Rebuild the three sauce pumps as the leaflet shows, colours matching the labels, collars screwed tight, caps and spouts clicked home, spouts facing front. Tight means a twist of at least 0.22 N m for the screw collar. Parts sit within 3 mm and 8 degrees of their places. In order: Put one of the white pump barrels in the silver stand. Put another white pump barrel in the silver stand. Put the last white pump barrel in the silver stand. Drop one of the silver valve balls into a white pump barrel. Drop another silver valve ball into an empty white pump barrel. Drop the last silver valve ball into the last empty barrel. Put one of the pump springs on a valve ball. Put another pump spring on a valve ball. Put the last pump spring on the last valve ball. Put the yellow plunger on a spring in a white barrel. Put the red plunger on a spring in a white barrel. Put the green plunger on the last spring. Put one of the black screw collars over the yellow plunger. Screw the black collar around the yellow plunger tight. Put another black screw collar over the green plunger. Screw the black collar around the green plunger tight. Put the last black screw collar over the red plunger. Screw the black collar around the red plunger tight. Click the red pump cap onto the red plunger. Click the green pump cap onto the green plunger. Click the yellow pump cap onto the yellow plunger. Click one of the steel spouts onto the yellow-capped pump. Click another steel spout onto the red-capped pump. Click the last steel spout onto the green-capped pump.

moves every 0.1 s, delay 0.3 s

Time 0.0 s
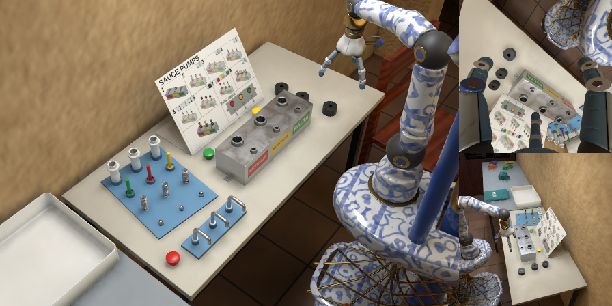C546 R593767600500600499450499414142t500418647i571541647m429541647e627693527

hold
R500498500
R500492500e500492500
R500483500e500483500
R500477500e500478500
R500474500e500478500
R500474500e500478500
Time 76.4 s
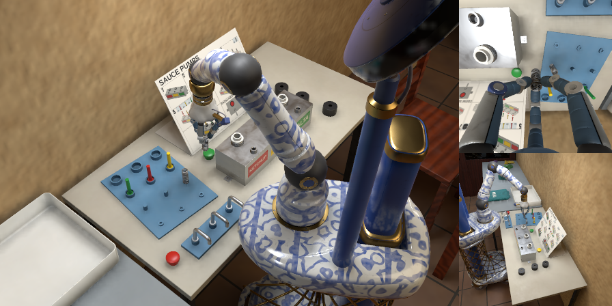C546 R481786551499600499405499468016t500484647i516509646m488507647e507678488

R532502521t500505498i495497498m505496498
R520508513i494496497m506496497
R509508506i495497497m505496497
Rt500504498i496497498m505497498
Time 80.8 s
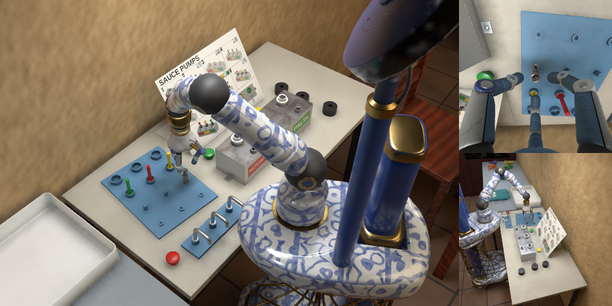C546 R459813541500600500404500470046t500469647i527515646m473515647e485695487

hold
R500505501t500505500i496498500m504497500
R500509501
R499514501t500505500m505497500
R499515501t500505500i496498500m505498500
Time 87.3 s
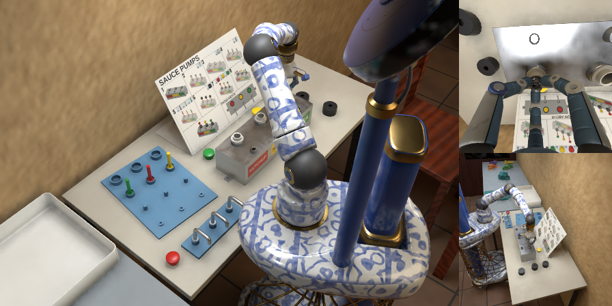C546 R544801616500600500405500470016t500485647i516509646m487507646e518706545

R500499500t500498500i502501500m499501500
R499496499t500498500i502501500m498501500
R494490496t500494500i505503500m494503500
R486485491t500491500i507504500m491505500
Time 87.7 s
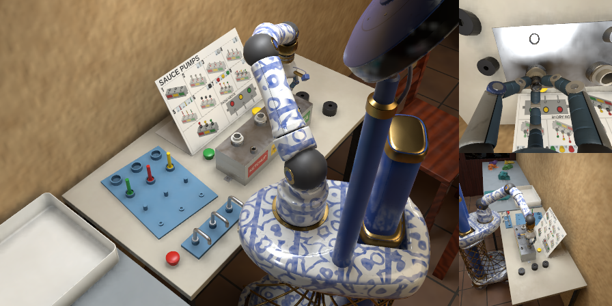C546 R544801616500600500405500470020t500483647i518510646m486508647e518706545

R471487483i505503500
R458493476i502501500e476485475
R450497472e473487472
R449499470e475488471
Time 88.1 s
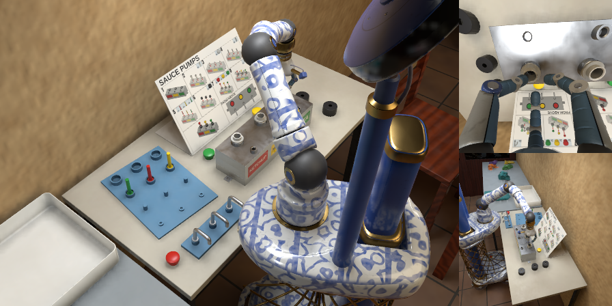C546 R538796612500600500404500470035t500474647i523513646m479512646e515701540

R449501470e478490471
R449501470e480492472
R449502471e481494473
R450503471e482496474
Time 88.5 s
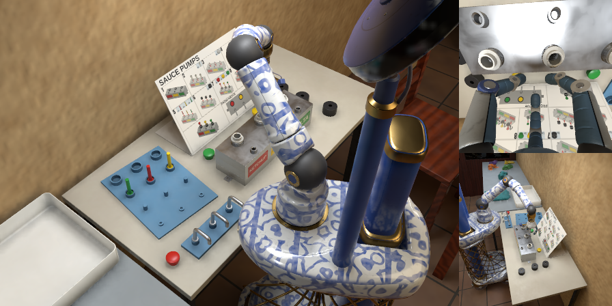C546 R517796600500600501404501470038t500473647i523513646m477514647e505696528

R450504471e482498475
R450504471e483499476
R450504471e483501477
R450506471e484503478
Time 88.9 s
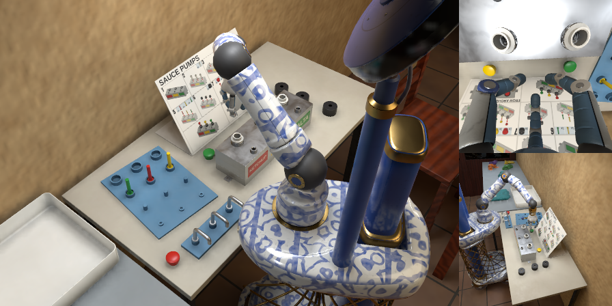C546 R496797587501600501404501470038t500473647i523513646m477514647e497694516

R450507471e484505478
R450508471e483507479
R450509471e483509480
R451510471e483511482
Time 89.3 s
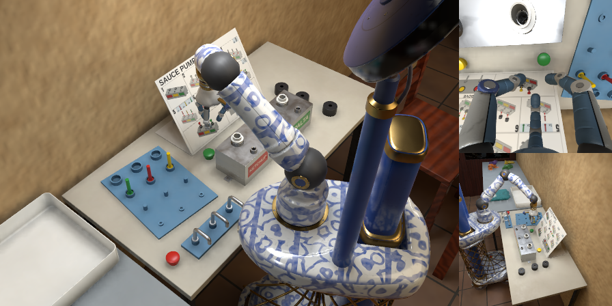C546 R475799575501600500404501470038t500473647i523513646m477514647e490695506

R452513472e483514483
R455515474e483516486
R466517480e486515491
R479516488e490512496
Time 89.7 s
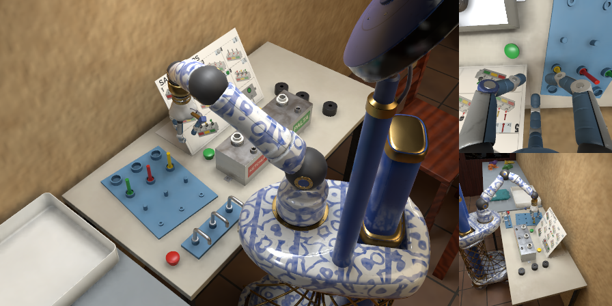C546 R455804563501600500405501470038t500473647i523513646m477514647e483700498

R491510495e495507499
hold
R500500500500500501500
hold
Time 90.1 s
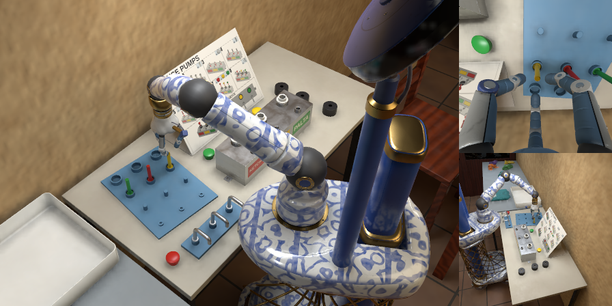C546 R444810557501600500405501470038t500473647i523513646m477514647e478705495

hold
hold
R500506500t500503500i499499501m502499500
R500513499t500505500i497498501m504498500
R500519499t500505500i496498500
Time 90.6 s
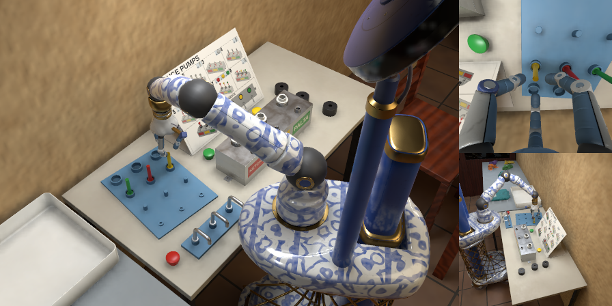C546 R444810557500600500405500470038t500473647i523513646m477514647e478705495

R500520500t500505500i495498500m504497500
R500518500t500505500i495497500m504497500
R500513500t500505500i495497500m504497500
Rt500505500i495497500m504498500
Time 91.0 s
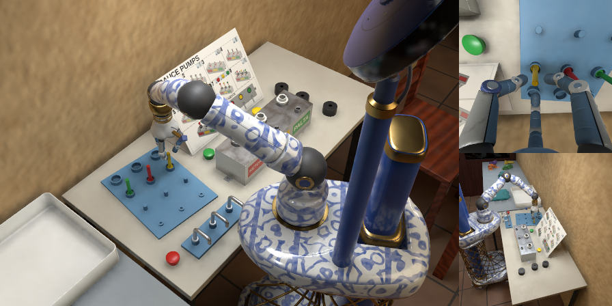C546 R444816556500600500404500470030t500478647i521512647m480512647e476708497

Rt500505500i495497500m505498500
Rt500505500i495497500m505498500
R500500500t500505500i495497500m505497500
Rt500505500i495497500m505497500
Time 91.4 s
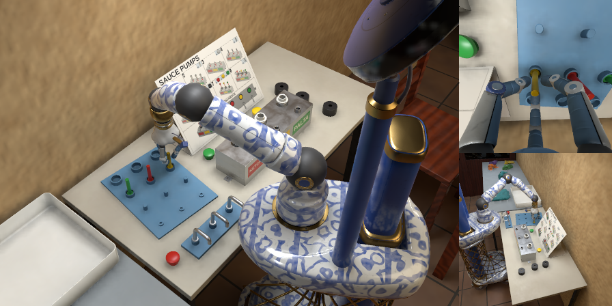C546 R444820556500600500405500470018t500484647i515509647m484509647e476710498

Rt500501500m502498500
Rt500503498i495497497m504497497
Rt500506496i492496494m508496495
Ri493496495
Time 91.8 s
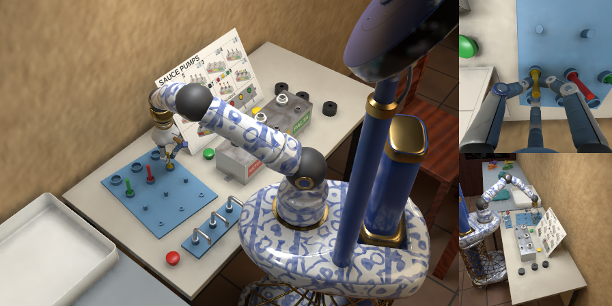C546 R444820556500600500405500470009t500488647i511506648m488507648e476710498

Rm507497496
R501498500t500507497i490495495m509495495
R501489500t500513493i482490489m516490489
R503479501t500520488i474486481m524485482
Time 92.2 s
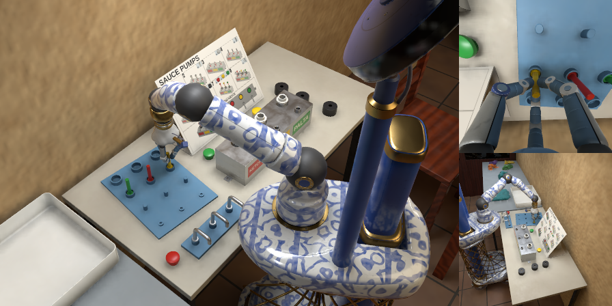C546 R444820556500600500405500470008t500489646i511506647m489507646e476710498

R515473506m525485482e510484497
R528472512500501500500e514480500
R538473516499502500500i475486481e518478505
R543474518e520478507
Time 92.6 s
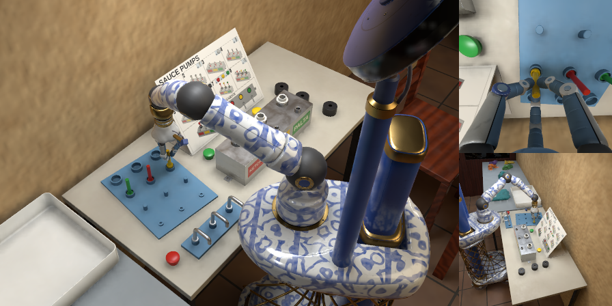C546 R445815557500600500405500470006t500490646i510505646m489506646e478706497

R545475519500502499500
R546476519
R547477519500502499500
R546479520500502500500
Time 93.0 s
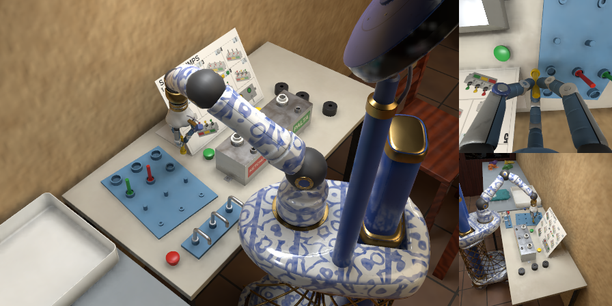C546 R461804564499600500404499472006t500490646i510505646m490506646e486696499

R546479520500502500500
R547480519e517490510
R547480520500502499500
R547482520
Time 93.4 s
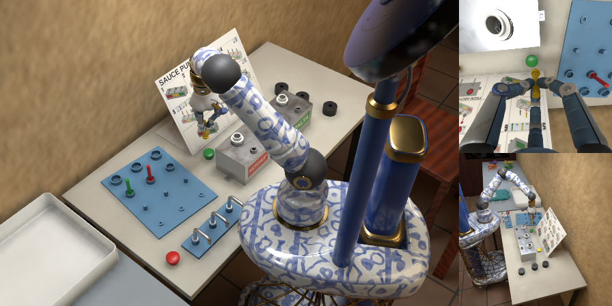C546 R480794572499600500403499475006t500490646i510505646m490506646e496689504

R548483520500502499500
R548485520
R548488520500502500500
R545493519e512502518
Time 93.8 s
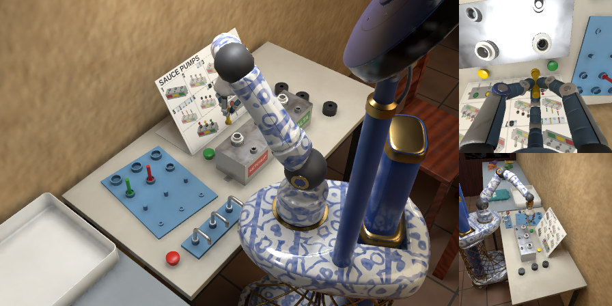C546 R500786580500600500403500477006t500490646i510505646m490506646e503685509

R535501514500501499500
R521507509
R510506504
hold
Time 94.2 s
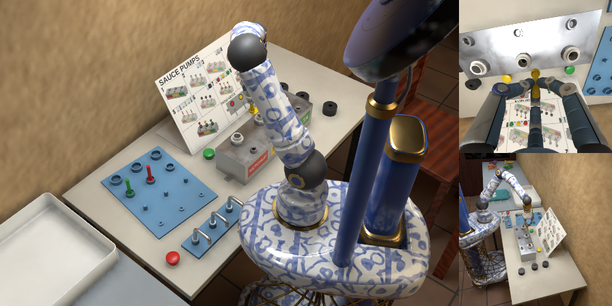C546 R519782588499600500402499479006t500490646i510505646m490506646e509686516

hold
R499500500
hold
hold
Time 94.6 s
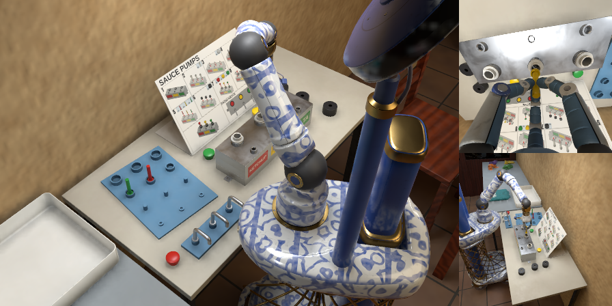C546 R523784590500600500402500480006t500490646i510505646m490506646e509686518

hold
R500508500500500501500
R500516500
R500518500499500501500
R500516500
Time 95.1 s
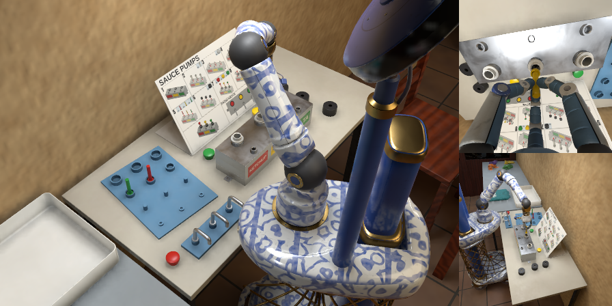C546 R523784590500600500402500480006t500490646i510505646m490506646e509687518

R500515500
R500515500
R499517500
R499516500
